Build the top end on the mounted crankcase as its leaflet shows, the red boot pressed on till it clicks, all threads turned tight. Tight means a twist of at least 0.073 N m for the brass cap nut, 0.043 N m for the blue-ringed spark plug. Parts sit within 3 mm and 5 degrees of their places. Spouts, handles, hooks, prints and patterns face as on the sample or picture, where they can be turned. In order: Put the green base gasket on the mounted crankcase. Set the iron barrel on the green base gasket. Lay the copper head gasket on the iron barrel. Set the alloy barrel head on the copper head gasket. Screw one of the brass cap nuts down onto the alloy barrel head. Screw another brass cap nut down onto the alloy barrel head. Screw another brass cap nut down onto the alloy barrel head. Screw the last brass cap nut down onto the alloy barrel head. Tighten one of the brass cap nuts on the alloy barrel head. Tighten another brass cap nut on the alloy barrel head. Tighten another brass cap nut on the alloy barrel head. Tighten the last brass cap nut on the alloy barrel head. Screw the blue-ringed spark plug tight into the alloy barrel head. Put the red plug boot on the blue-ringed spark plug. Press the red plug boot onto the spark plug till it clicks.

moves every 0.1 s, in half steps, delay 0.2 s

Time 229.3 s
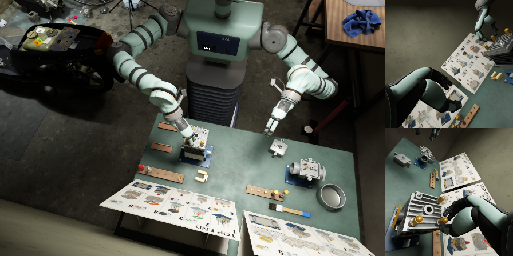C562 R493690340499600500569500428014t513527604i520553605m505554605e431658412 L566681345478590463546543578037t512486605i517436605m504436606e641697402

R501498504499440498500t500503500i500501500m500495500
R499498504500528500500t500501500i500500499m500495500
R496498506501590502500t500499500i500501500m500495500
R496496506498608501500m500495500
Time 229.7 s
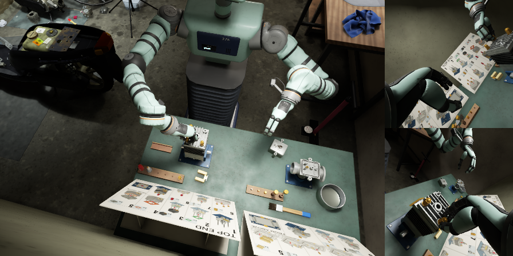C562 R494690339501600500599499488009t513528605i520551605m505549605e443664405 L567682345478590463546543578037t512486605i517436605m504436606e641697402

R499496504497610499500t500503499i500499500m500499499
R501498504499608498500t501509498i499497499m500497497e490434518
R501498504500608500500t501513496i499495498m499495496
R501496502500608500500
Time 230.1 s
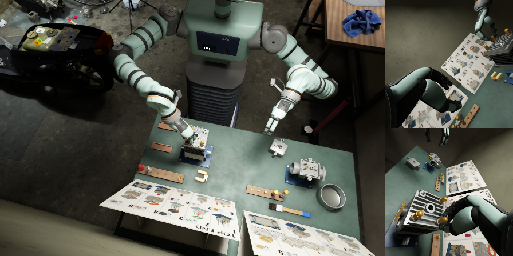C562 R493690340499600500573501431009t513528605i520552605m506546607e431657412 L566681345478590463546543578037t512486605i517436605m504436606e641697403

R501494502498610501500i499496499m499494498
R500494500498610501500
R500496500499610503500m500495498
R500496500499610503500t502512496
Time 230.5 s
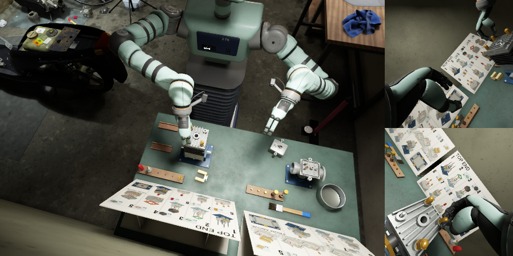C562 R493690340500600501500501400005t512530604i520549604m505546605e439642412 L566681345478590463546543578037t512486605i517436605m504436606e641697402

R499494498499612503500t501506498i500498499m500498499
R497494499499612503500t501500500i500501500m499500500
R497494499499586503500t500499500m500501500
R498494501499540503500t501499500i500503500m500502500
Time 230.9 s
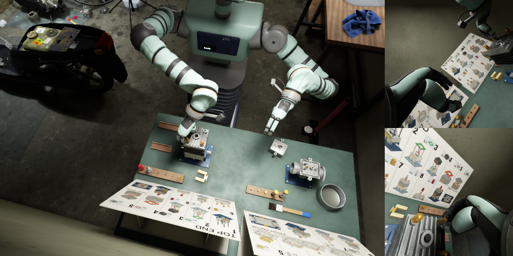C562 R494690340501600501419501441005t511529604i519549605m505545605e462634408 L567681345478590463546543578037t512486605i517436605m504436606e641697402

Rt501499500m500502500
Rt501499499i500504500m500503499
Rt502496500i500505501m500509500
Rt503495500
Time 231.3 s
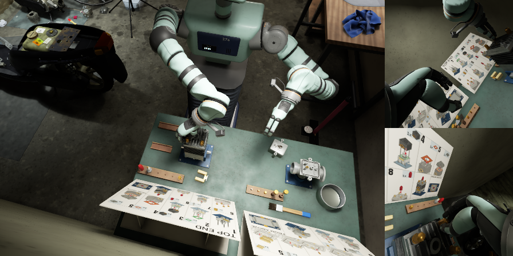C562 R493690340500600501403500476011t510526605i519551604m504547605e474635407 L567681345478590463546543578037t512486605i517436605m504436606e641697402

R501496502500498500500i501502501m501506501
R499498503500464500500t501499500m501502500
R497498503500420500500
R496496506499396498500
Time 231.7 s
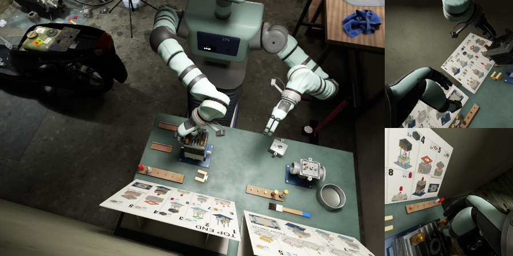C562 R494690340500600501403500476021t513522604i519556605m505556605e474635407 L567681345478590463546543578037t512486605i517436605m504436606e641697402

R498496505499390498500
R499498503499390498500
R499498503500392500500
R499498503500392500500
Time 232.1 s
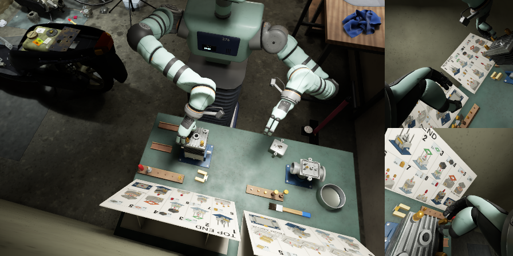C562 R494690340500600500434500425021t513522604i520556606m505556605e452636410 L566681345478590463546543578037t512486605i517436605m504436606e641697402

R499498503501390497500t500502500i500498500m500499500
R497498503501390497500t500504500
R494498502499390498500t500501500i500498500
R496498501499392498500t500505500i500494500m500495500
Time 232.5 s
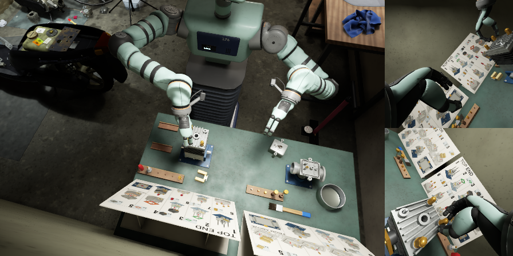C562 R494690340499600500521501402021t513522604i520555606m505556605e434648413 L567681345478590463546543578037t512486605i517436605m504436606e641697402

R499500503501392497500i500494500
R501500502502390499500i500493499m500495500
R501498502500396500500t499504500i499498499m500495500
R501498504497464499500t499504500i499499499m500495500
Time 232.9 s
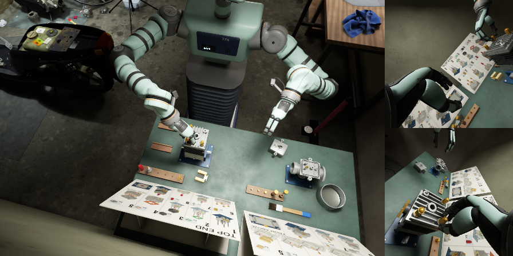C562 R493690340500600500586500449012t513527604i521551606m505552605e434661410 L566681345478590463546543578037t512486605i517436605m504436606e641697402

R499498504498552501500t499500500m500495500
R496496506501598502500m500495500e434476536
R496498506500608500500t501505499i500498500m500499500
R499498503497610499500t501509498i499496499m499497498
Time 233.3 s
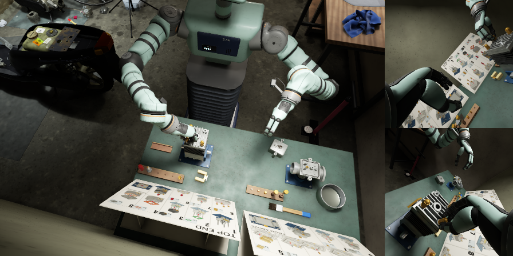C562 R494690340499600500595501470008t512528605i520550605m505547606e438663408 L567682345477590463546543578037t512486605i517436605m504436606e641697402

R499498503497610499500t501513496i499493498m499494496
R499498503500608500500t502513495
R501496502500608500500t502513496i499493498m500494497
R501496502498610501500
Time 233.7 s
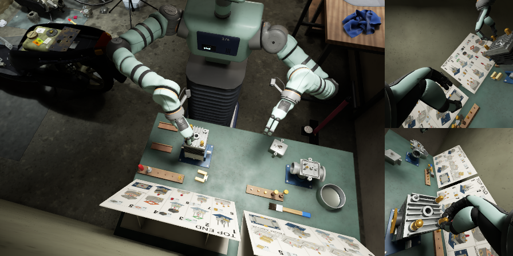C562 R493690340499600500543500409005t512530605i520549605m505547606e431651414 L566681345478590463546543578037t512486605i517436605m504436606e641697402

R501496502498610501500
R498496501500610500500
R498496501501610502500t503512496i499495498m500496498e621464481
R498496501501610502500t501505498i499498499m500498499
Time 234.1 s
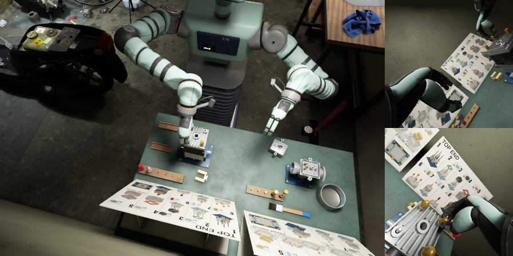C562 R494690340500600500463501407005t511530605i520548605m505546605e445638411 L566681345478590463546543578037t512486605i517436605m504436606e641697402

R498496501499604503500t501500500i500501500m500501500
R499496503499534503500t501500500i500502500m500502500
R499496503500448500500t501500500i500503500m500502500
R497498503502404499500t501499500i500503500m500502500
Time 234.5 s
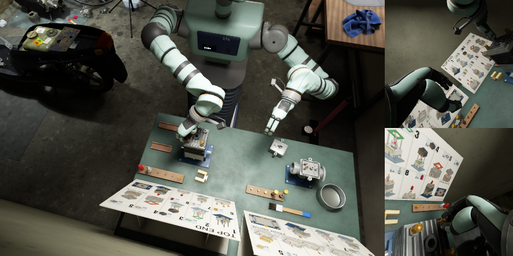C562 R493690340500600500407500464007t510528605i520547605m506546605e470633408 L567681345478590463546543578037t512486605i517436605m504436606e640697402

R497496503500390500500t501496500i500505501m500505500
R499496504499388498500t501494499i500506500m500508500
R501496504499388498500t501494499i500505500
R499496503500388500500t501497500
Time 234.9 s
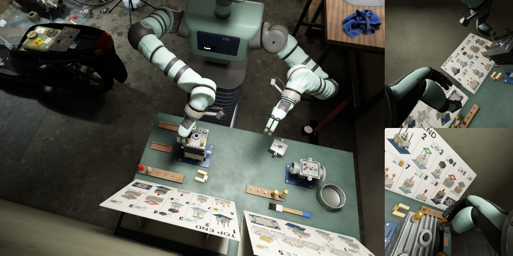C562 R493690340499600500441500419012t511526605i520551605m506550605e453634410 L566681345478590463546543578037t512486605i517436605m504436606e640697402

R497496503500390500500t501501500i499500500m499500500
R497498503499390498500t501507499i499497499m500497499
R498498501499390498500t500503500i500499500m500499500
R498496501499390498500t500505500i501496500m500495500
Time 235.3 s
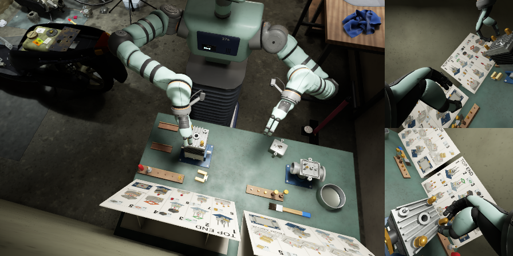C562 R494690340499600500520501402022t512521605i520556605m505556605e434647413 L567681345478590463546543578037t512486605i517436605m504436606e641697402

R498496501501390497500
R498498501501390497500t500504500i500496500m500495500
R501498502499396498500t500504500i500495500m500495500
R501498504497464499500t500504500i499500500m500495500e534518482
